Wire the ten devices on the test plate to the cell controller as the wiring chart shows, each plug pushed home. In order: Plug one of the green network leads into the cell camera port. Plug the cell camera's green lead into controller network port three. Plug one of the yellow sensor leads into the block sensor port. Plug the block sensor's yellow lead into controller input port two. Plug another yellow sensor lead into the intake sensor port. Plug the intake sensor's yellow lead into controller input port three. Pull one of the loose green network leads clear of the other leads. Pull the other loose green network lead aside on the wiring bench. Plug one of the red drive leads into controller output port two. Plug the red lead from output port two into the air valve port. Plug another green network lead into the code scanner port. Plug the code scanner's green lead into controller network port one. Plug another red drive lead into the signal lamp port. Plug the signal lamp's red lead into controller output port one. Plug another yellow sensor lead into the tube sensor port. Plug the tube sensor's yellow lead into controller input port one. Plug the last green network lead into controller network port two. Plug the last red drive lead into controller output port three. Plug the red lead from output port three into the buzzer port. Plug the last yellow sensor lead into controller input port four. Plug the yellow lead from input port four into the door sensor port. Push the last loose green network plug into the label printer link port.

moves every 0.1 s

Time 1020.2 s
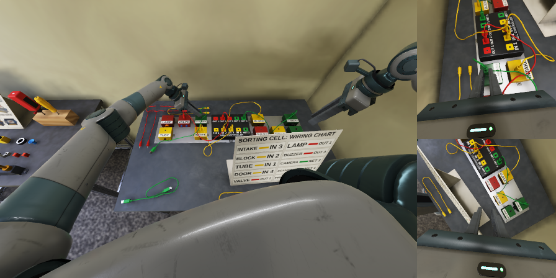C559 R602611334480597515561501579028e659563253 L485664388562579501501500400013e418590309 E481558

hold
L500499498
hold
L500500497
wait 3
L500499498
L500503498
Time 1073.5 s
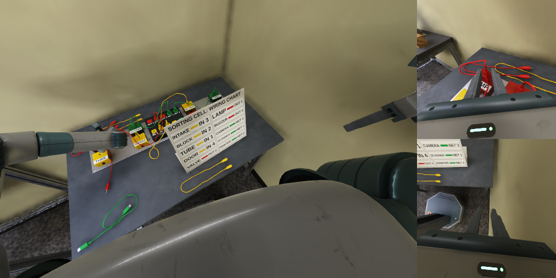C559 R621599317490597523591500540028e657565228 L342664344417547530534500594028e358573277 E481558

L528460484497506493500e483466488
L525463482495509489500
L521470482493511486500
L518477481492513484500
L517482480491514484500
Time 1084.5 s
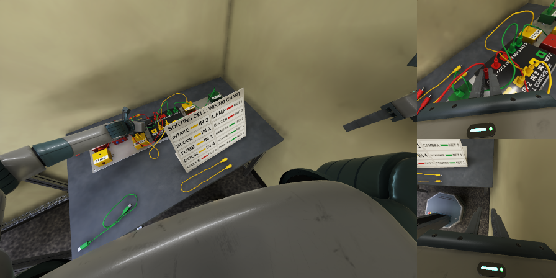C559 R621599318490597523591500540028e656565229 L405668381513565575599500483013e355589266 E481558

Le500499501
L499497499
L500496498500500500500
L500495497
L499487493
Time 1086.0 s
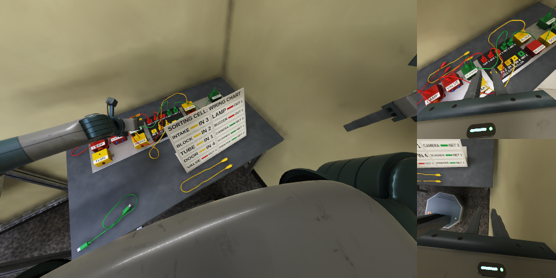C559 R621599317490597523591500540028e657565229 L411640351496578563600500507028e346575257 E481558

L512491468478490498500e510478528
L513492468478490498500
L513492468478490497500
L514493468478490496500
L513493469478490495500
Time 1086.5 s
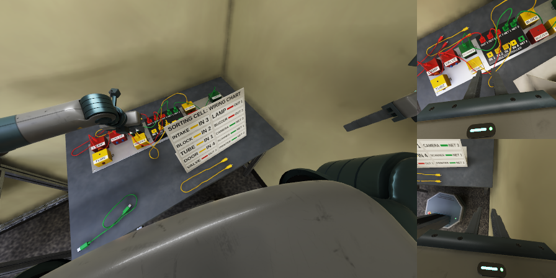C559 R621599317490597523591500540028e657565228 L416636338493593535598500521028e349568268 E481558

L514494469478490495500
L513494469478490494500
L514495468479490494500
L513495468479490493500
L514495469480490492500e506498508
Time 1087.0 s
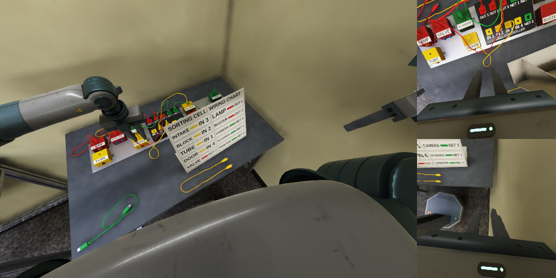C559 R621599317490597523591500540028e657565228 L422634325499600504593500536028e353565273 E481558

L513494469480490492500e504497506
L513495469480490491500
L513495469480490491500
L513495469481490490500
L514496467482490490500
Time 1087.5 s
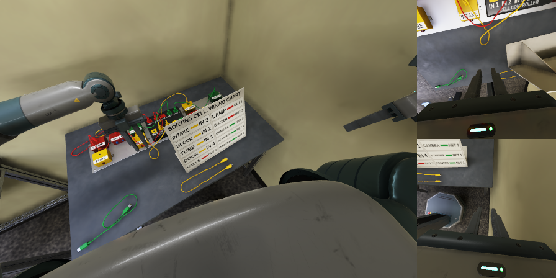C559 R621599317490597523591500540028e657565228 L428633312513596476587500549028e354566274 E481558

L516497461485488491500
L520498453488485492500
L524500445493482495500
L527504441497480497500
L529511440499480499500
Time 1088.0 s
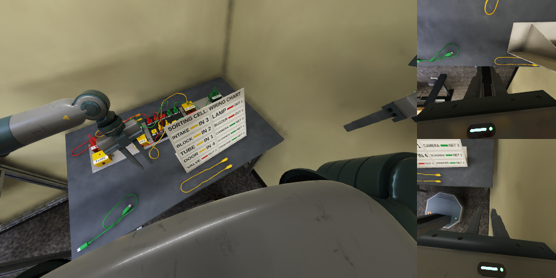C559 R621599317490597523591500540028e657565228 L438633292528591470573500569028e349571265 E481558

L529519442499480499500
L532528448499480499500
L537533458500479499500e503531487
L547531476500479499500e515535506
L557524493500479499500e528538524
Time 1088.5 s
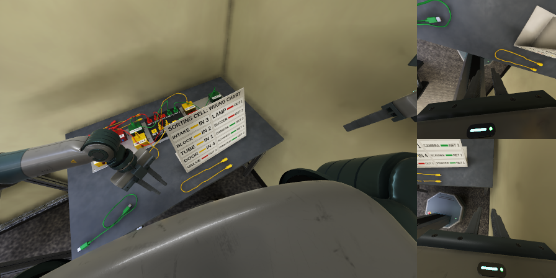C559 R621599317490597523591500540028e657565229 L454645275537591479548500588028e349582259 E481558

L563516510500479499500e539538538
L565509521500478499500e546535543
L564503528500478500500e549530546
L561500531500479500500e552526544
L553498529501481500500e549527534
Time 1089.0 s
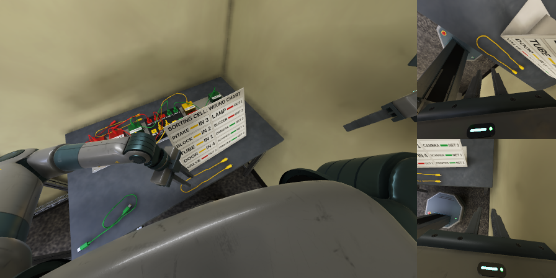C559 R621599317490597523591500540028e656565228 L481649284541591491519501598028e367596277 E481558

L545498525501484499500e550546513
L538498522501486499500e556569492
L539499522501486499500e572586478
L543501525501484500500e589587472
L548505528501482500500e598575472
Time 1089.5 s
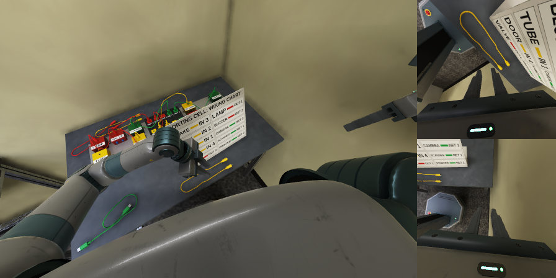C559 R621599317490597523591500540028e657565229 L499648296543590501497501600028e394624276 E481558

L553511531500480501500e598559474
L552519531500481501500e586542478
L548531528501485501500e565527482
L538538523502489501500e541517485
L525539516e521510487
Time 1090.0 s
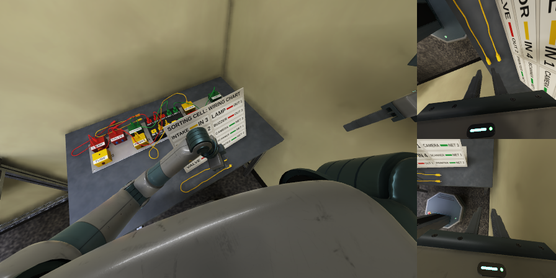C559 R620599317490597523591500540028e656565229 L519660308541591509475501597028e426642267 E481558

L514532509502497500500e508507490
L506519503
hold
hold
hold
L499500499
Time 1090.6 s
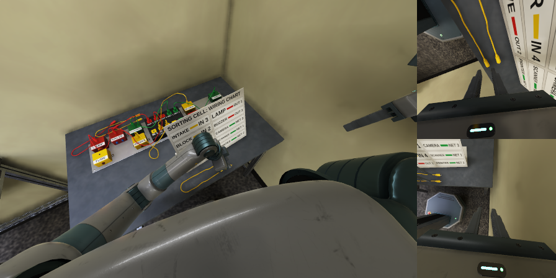C559 R620599317490597523591500540028e656565229 L522666310541591511473500596028e429643264 E481558

hold
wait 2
L501503500501500496500
L504507501502500492500
L505512501503500487500e491515468
L505514501504501484500e493519456
